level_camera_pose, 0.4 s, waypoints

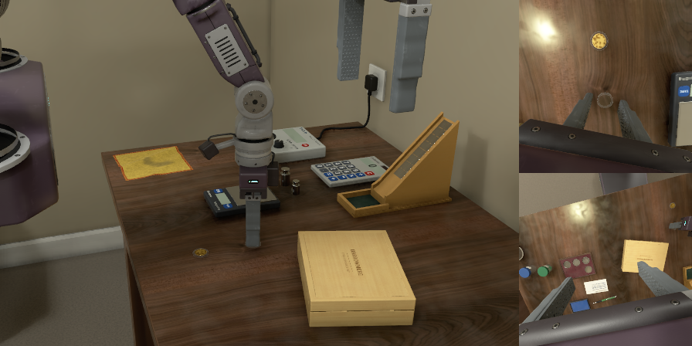R 126 191 649, 0 100 0, -33 0 94, 110. L -9 572 979, 0 100 0, -2 0 100, 45. Camera 599, 0 42 91, 100 -1 0
R531548412500600500467500594110 L498643495500600500498500600045

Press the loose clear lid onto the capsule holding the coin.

L498644495500600500498500600038
